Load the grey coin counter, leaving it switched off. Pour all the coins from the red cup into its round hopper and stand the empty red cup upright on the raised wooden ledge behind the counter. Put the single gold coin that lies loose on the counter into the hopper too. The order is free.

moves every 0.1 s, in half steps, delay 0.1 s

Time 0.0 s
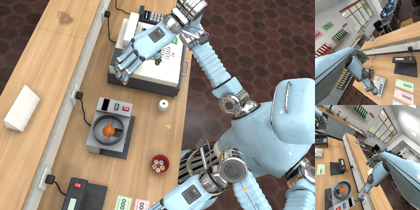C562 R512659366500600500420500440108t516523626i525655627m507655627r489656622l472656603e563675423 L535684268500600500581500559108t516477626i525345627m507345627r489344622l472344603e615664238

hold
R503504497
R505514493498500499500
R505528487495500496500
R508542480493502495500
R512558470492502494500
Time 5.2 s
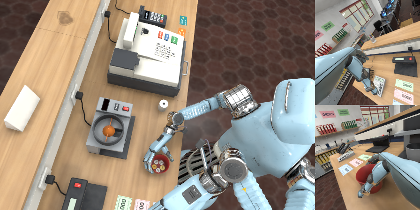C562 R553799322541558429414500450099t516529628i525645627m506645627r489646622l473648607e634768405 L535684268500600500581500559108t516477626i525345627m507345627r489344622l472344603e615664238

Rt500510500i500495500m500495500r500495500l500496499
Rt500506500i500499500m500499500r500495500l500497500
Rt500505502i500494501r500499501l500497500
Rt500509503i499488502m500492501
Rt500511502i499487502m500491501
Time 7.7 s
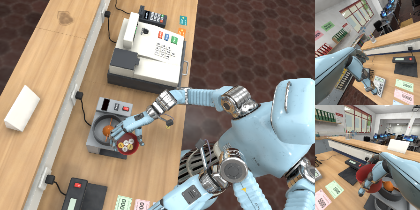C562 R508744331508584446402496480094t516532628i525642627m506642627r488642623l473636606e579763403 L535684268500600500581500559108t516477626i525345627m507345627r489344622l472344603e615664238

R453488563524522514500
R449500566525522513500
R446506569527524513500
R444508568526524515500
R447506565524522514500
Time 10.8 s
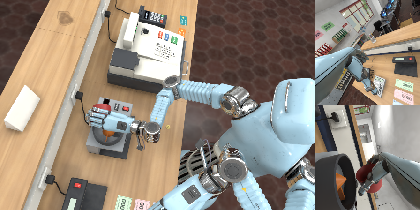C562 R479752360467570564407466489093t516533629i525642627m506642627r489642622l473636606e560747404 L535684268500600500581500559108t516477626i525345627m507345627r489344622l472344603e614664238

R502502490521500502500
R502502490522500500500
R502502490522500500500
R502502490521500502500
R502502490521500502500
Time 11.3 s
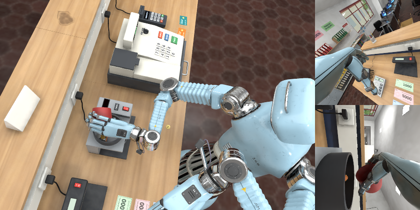C562 R479753358466554577407468482093t516533629i525642627m506642627r489642622l473636606e557747400 L535684268500600500581500559108t516477626i525345627m507345627r489344622l472344603e614664238

R501502492514500502500
R502502496509500499500
R501500498
hold
hold
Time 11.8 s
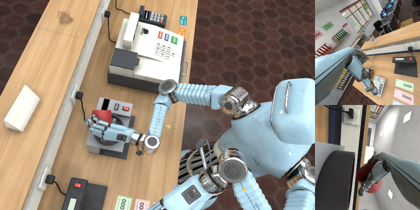C562 R479753357466544583407470478093t516533629i525642627m506642627r489642622l473636606e556747398 L535684268500600500581500559108t516477626i525345627m507345627r489344622l472344603e614664238

R502496501495500502500
R499490502492502503500
R498482506485504505500
R495476507477504508500
R494470508473504508500
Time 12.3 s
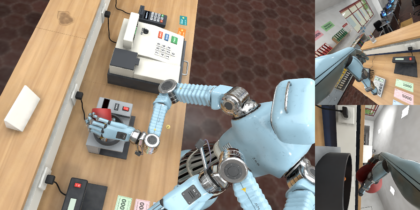C562 R479750357466551579408465483093t516533629i525642627m506642627r489642622l473636606e556747398 L535684268500600500581500559108t516477626i525345627m507345627r489344622l472344603e614664238

R494466510468506509500
R494464510466508510500
R493464512465508512500e498498499
R489466517465506512500
R485466522468506510500
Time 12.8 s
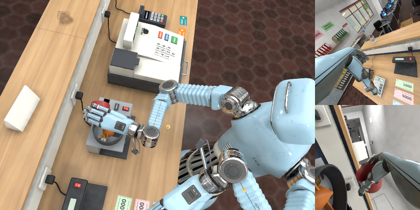C562 R476742359465571561411454502093t516533629i525642627m506642627r489642622l473636606e556747398 L535684268500600500581500559108t516477626i525345627m507345627r489344622l472344603e614664238

R478468528468506510500i499487502
R470468531468506510500
R468470536466508510500
R467470538465508512500
R467470538467506512500
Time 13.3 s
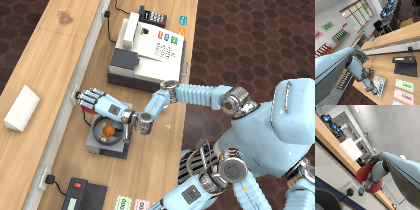C562 R468734367461584537416451524093t516533629i525642627m506642627r489642622l473636606e556747398 L535684268500600500581500559108t516477626i525345627m507345627r489344622l472344603e615664238

R467470538467506512500
R467470538467506512500e496494500
R467472538468506510500e494492500
R467474538468506510500e493496495
R464478539465508512500e493498491
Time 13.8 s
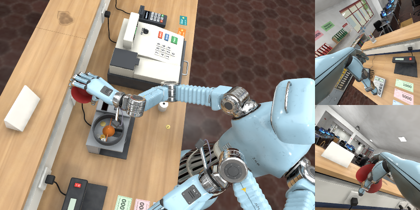C562 R458726377455588511423455545093t516533629i525642627m506642627r489642622l473636606e555746398 L535684268500600500581500559108t516477626i525345627m507345627r489344622l472344603e615664238

R460484544465508512500
R457492547468506510500
R453504552468506510500
R449512555467508512500
R449514557467508512500
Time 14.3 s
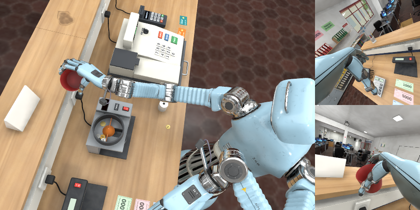C562 R445725389447583485430467563093t516533629i525642627m506642627r489642622l473636606e554745396 L535684268500600500581500559108t516477626i525345627m507345627r489344622l472344603e615664238

R449516557467508512500
R447518556467508512500e485484494
R447518556468508510500
R449518555468508510500
R453518550470508509500
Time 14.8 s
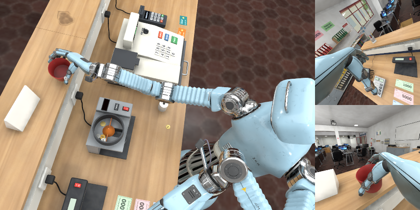C562 R430729404437569463437484576093t516533629i525642627m506642627r489642622l473636606e550742393 L535684268500600500581500559108t516477626i525345627m507345627r489344622l472344603e615664238

R462520539477506508500
R473520528484506507500
R486522518491504505500
R494522508497502503500
R499522502
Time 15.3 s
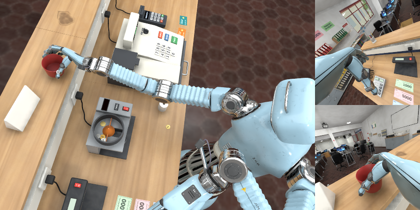C562 R421735412432557454440494580093t516533629i525642627m506642627r489642622l473636606e546736392 L535684268500600500581500559108t516477626i525345627m507345627r489344622l472344603e615664238

R500518500
R500512500
R502510501
hold
R501510498
R501510498
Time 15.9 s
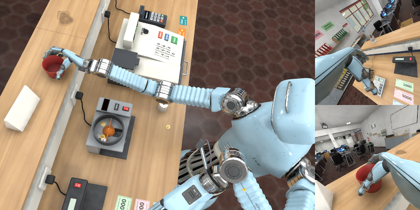C562 R421737412432557454441494580093t517533629i525642627m506642627r489642622l473636606e546737391 L535684268500600500581500559108t516477626i525345627m507345627r489344622l472344603e615664238

hold
Rt498507501i499490502m500495500r500499500
Rt499502501i500497501m500498500
Rt500500501i500501500m500501500r500501500l500501500
Rt500497498i500503500m500503500r500504500l500504500
R501502498500500500500t500492497i500506500m500506500r500506500l500506500
Rt500491497i500509500m500508500r500508500l500515499
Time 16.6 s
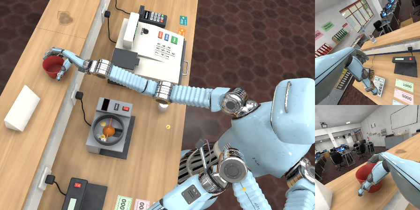C562 R421739412432557454441494581098t517530628i525645627m507644627r489645622l473639606e546738391 L535684268500600500581500559108t516477626i525345627m507345627r489344622l472344603e614664238

Rt500493497i500506500r500506500l499516496
R500498500t500499499
Rt500503500l500499501
Ri500499500l501497503
hold
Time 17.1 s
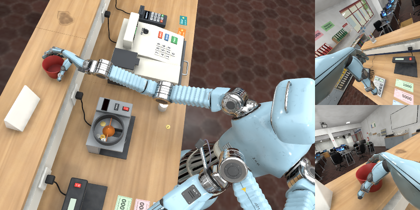C562 R421739412432557454441494581108t517527628i525652627m507651627r489652622l472654604e546738391 L535684268500600500581500559108t516477626i525345627m507345627r489344622l472344603e614664238

Rt499499499
R502498501t499496500i500504500m500504500r500504500l500502498
R507486503
R512470507t500497500
R523454514
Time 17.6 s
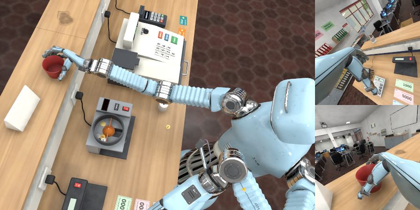C562 R422737412432557454441494581108t516524626i525655627m507655627r489655622l473653605e547738391 L535684268500600500581500559108t516477626i525345627m507345627r489344622l472344603e615664238

R532446517501498498500t500499500
R544444518503496497500
R557448515505492493500
R567458506509486489500
R572468499510484487500e532504552
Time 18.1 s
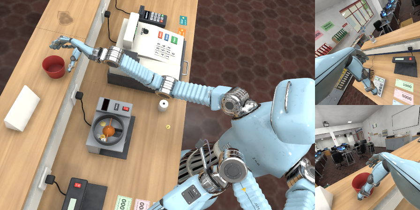C562 R434723416436561453438494578108t516522626i525655627m507655627r489656622l473653605e550738399 L535684268500600500581500559108t516477626i525345627m507345627r489344622l472344603e614664238

R557480498509486489500
R536488497506488492500
R517494496
hold
R502500501
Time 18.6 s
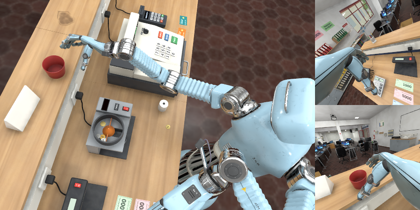C562 R445719416445568451430495572108t516522626i525655627m507655627r489656622l473653605e556739407 L535684268500600500581500559108t516477626i525345627m507345627r489344622l472344603e614664238

hold
hold
hold
R503498499
hold
hold
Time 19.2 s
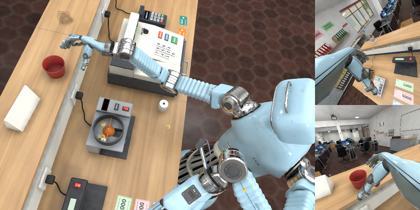C562 R445719416445568451430495571108t516522626i525655627m507655627r489656622l473653605e556739408 L535684268500600500581500559108t516477626i525345627m507345627r489344622l472344603e615664238

hold
Ri499500500m500499500
Ri497500500m499482503r499490503l499501499
Ri494500500m498442491r499459502l501477512
Ri493500500m500425468r500425481l506434508
Ri494500500m502444458r502426454l508414475
R500498500i497500500m502475470r502456455l504441447
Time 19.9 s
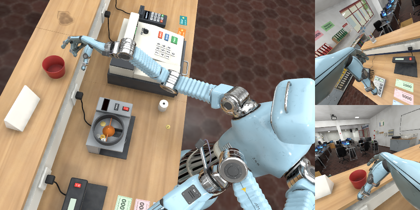C562 R445719416445568451430495571081t516522626i518655627m505584606r488591614l476601618e556739408 L535684268500600500581500559108t516477626i525345627m507345627r489344622l472344603e614664238

Rr502485471l501479456
Rt500500499m500496493l500498479
Rt500499499r501499495l501500497
Rt500500499l501500497
R504500500502500501500t500505499i500492500l501500497
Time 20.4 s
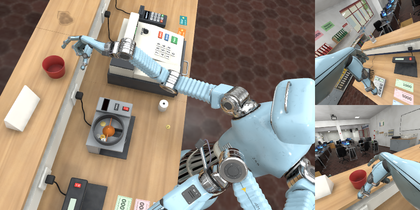C562 R445719416445568451430495571071t516525627i516655627m507569582r491563573l479561566e556739408 L535684268500600500581500559108t516477626i525345627m507345627r489344622l472344603e614664238

R512502496502498501500t500507502i500487500
R523504492504494500500t500510501i500488500
R540508486506488500500t500513500i500488500
R557514482509484499500t500511499i500488500
R573518476512480498500t500506500i500488500
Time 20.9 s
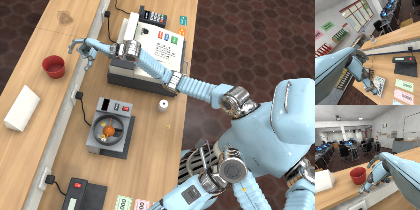C562 R452721414448570451426492567047t516539628i516637627m507569582r491563572l479561563e560743410 L535684268500600500581500559108t516477626i525345627m507345627r489344622l472344603e614664238

R586520470512476498500i500488500
R593524469513474499500t500504499i500488500
R597524469515472500500t500509500i500488500
R598526467516472498500t500511500i500488500e587526531
R599526465514472497500t500511499i500495500
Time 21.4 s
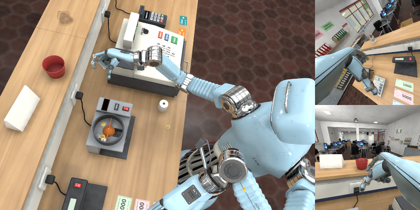C562 R477728406459577451413483547029t517547628i516617627m507569582r491563572l479561563e579753416 L535684268500600500581500559108t516477626i525345627m507345627r489344622l472344603e614664238

R596526466514470497500t500511499i500496500
R594530467516470498500t499512499
R588536469516470498500t499500500r499500499
R584544470516468498500t499501500i500496500m500499497r499500497l501500498
R576552473516468498500t499505499i500499500m500499500r499500500l501500500
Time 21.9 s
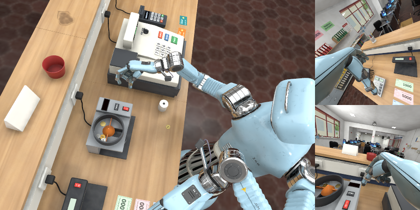C562 R503737397472585455404479519015t517559627i516611627m507569582r491563572l479561563e604759422 L535684268500600500581500559108t516477626i525345627m507345627r489344622l472344603e614664238

R571558475516468498500t499505499r500500501
R569562474518466499500t499505499i500501500
R566564475518466499500t499500500i500499500l501500500
R564566477518466499500t499501500i500498500m501499497r500500497l501500497e569494490
R564568477518466499500t499502500i500499500m501500500r500500499l501500500
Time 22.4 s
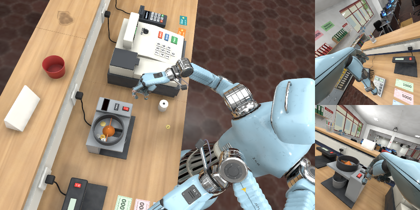C562 R523754390485592464403479486009t517564627i516610627m506569581r491563572l479561563e628759421 L535684268500600500581500559108t516477626i525345627m507345627r489344622l472344603e614664238

R565568475518466499500i500499500m500499497r500500497l501500498
R565566475519466497500t499502499i500502500m500500501r500501501l501500501
R564566477519468497500
R564568477518468499500m500500501
R566568475518466499500t499501500
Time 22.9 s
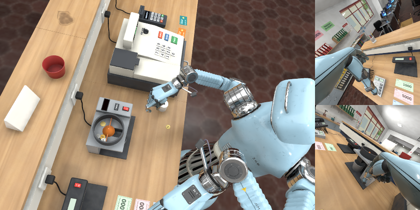C562 R541773384495597478413485454008t517566626i516611627m507570581r491563571l480561562e645756417 L535684268500600500581500559108t516477626i525345627m507345627r489344622l472344603e614664238

R566568475519466497500t499500500e537490485
R562564476518468499500t500500499e532490485
R557560476516470498500t500501500e528488490
R551550482514476497500
R540540486512482498500t500499500
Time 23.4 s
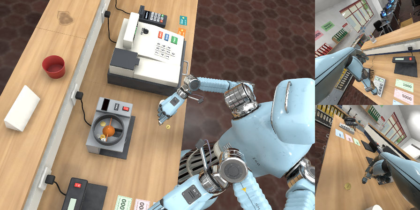C562 R559791378499600494431495428007t517567626i516611627m507570581r491563571l480561562e656752413 L535684268500600500581500559108t516477626i525345627m507345627r489344622l472344603e614664238

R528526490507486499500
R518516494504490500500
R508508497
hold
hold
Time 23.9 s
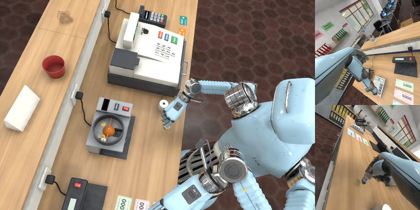C562 R564797377500600500438499422008t518566627i516611627m507570582r491563571l480561562e659751412 L535684268500600500581500559108t516477626i525345627m507345627r489344622l472344603e615664238

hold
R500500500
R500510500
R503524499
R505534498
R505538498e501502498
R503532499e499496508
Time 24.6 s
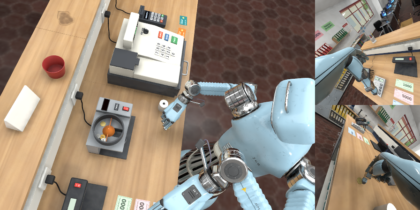C562 R565801376500600500438499422008t518566627i516611627m507570582r491563571l480561562e659752410 L535684268500600500581500559108t516477626i525345627m507345627r489344622l472344603e615664238

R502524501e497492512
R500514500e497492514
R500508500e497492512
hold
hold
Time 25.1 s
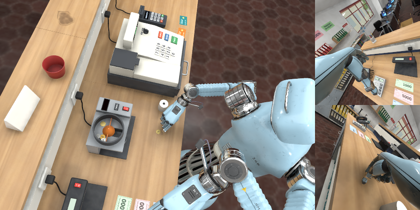C562 R565807376499600499438499422008t518566627i516611627m507570582r491563571l480561562e658750413 L535684268500600500581500559108t516477626i525345627m507345627r489344622l472344603e614664238

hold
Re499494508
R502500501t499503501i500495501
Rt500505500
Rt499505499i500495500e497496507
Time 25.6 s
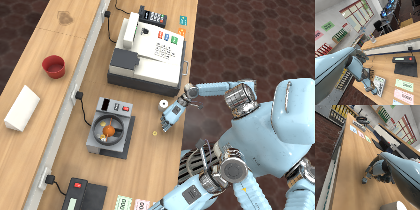C562 R565807376499600499438499422007t518567627i516610627m507570582r491563571l480561562e658749415 L535684268500600500581500559108t516477626i525345627m507345627r489344622l472344603e615664238

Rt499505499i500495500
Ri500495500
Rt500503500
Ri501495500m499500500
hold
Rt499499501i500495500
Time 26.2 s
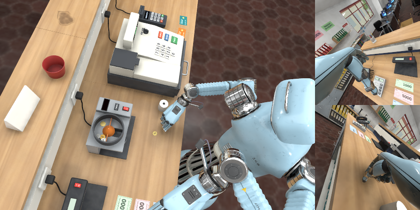C562 R565807376500600499438499422000t518573627i517605627m506569581r491563571l480561562e658748416 L535684268500600500581500559108t516477626i525345627m507345627r489344622l472344603e615664238

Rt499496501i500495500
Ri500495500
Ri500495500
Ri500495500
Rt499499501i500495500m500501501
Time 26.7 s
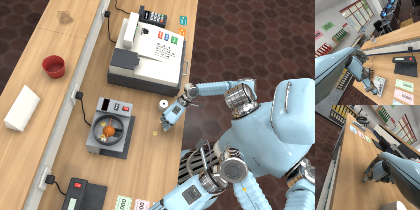C562 R565807376500600500438500422000t517571627i517602628m506568581r491563571l480561562e658748416 L535684268500600500581500559108t516477626i525345627m507345627r489344622l472344603e614664238

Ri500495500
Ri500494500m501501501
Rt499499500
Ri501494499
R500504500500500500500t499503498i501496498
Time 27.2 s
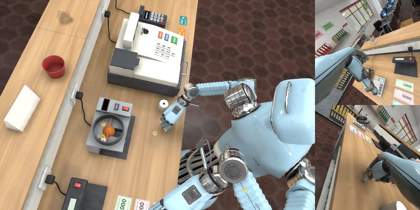C562 R565807376500600500438500422000t517571628i517597628m507569581r491563571l480561562e658748416 L535684268500600500581500559108t516477626i525345627m507345627r489344622l472344603e614664238

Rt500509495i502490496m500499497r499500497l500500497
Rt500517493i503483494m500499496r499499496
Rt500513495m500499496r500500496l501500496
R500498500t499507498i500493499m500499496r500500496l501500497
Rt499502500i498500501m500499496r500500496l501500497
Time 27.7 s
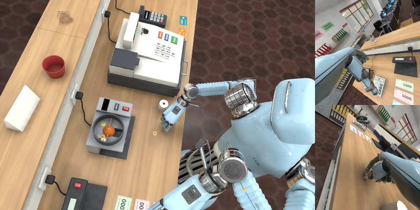C562 R565807376500600500438500422000t517578625i521588625m507569578r491562567l479561559e658748416 L535684268500600500581500559108t516477626i525345627m507345627r489344622l472344603e614664238

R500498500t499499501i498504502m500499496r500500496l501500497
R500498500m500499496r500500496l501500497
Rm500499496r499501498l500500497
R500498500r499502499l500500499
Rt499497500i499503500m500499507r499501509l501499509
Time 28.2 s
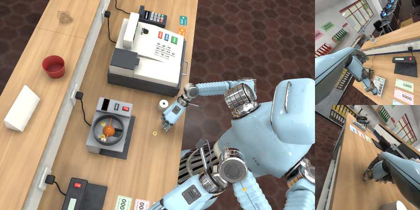C562 R565807376500600500438500422000t517576626i519592627m507569574r491562562l479562554e658748416 L535684268500600500581500559108t516477626i525345627m507345627r489344622l472344603e614664238

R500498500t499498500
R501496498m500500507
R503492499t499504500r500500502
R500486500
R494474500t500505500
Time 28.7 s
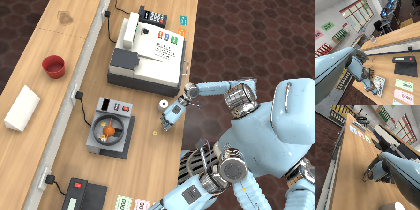C562 R565806376500600500438500422000t516574627i518596628m507570580r490563571l479560563e658748416 L535684268500600500581500559108t516477626i525345627m507345627r489344622l472344603e614664238

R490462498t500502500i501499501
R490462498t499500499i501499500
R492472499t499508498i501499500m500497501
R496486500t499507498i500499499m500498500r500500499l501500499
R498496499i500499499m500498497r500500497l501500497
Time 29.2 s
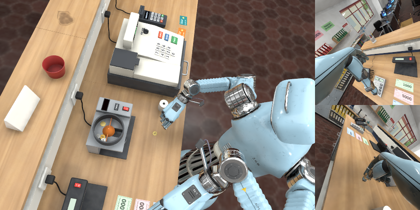C562 R563797376500600500438500422000t517576627i519595628m506571581r490563571l479561563e656746419 L535684268500600500581500559108t516477626i525345627m507345627r489344622l472344603e614664238

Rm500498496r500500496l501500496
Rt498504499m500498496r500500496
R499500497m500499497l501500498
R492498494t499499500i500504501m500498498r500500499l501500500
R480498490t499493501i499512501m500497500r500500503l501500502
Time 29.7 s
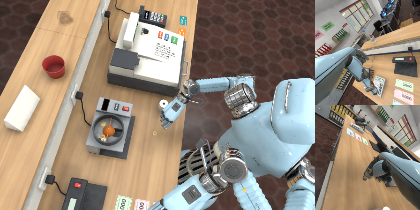C562 R562797376500600500437500422000t517579627i519595627m506572578r491563567l480561559e656746420 L535684268500600500581500559108t516477626i525345627m507345627r489344622l472344603e614664238

R465500479t499491501i498517501m500497503l500500502
R453500472t499491500l500500502e449536498
R445500471m500498501r499500502l501500502e441538497
R447500472m500498501l501500502e441534497
R462498478t499500499i499500499
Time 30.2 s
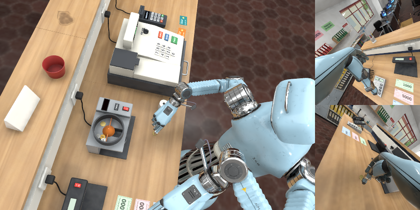C562 R550797369500600500438500422008t516566628i517612628m506570581r490563571l479560562e644753420 L535684268500600500581500559108t516477626i525345627m507345627r489344622l472344603e615664238

R476498486
R488498493
hold
hold
R503512499
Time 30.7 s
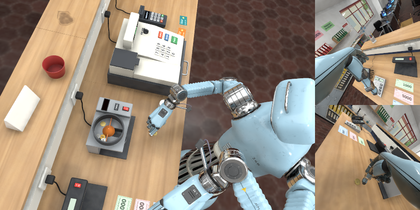C562 R545797366500600500438500422009t516565627i516612627m506569581r490563571l479560563e637757420 L535684268500600500581500559108t516477626i525345627m507345627r489344622l472344603e614664238

R506524496
R504532495i500499500
R504536495
R503530497
R503522499
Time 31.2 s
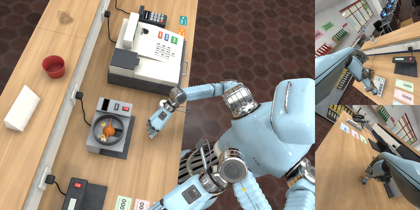C562 R546805365500600500438500422008t516565627i516611627m506569581r490563571l479560563e638759417 L535684268500600500581500559108t516477626i525345627m507345627r489344622l472344603e614664238

R500514500
R500510500
R500504500
hold
Ri500498500m501500500
Rt500503500i500495500m501500497r500500497l501500497
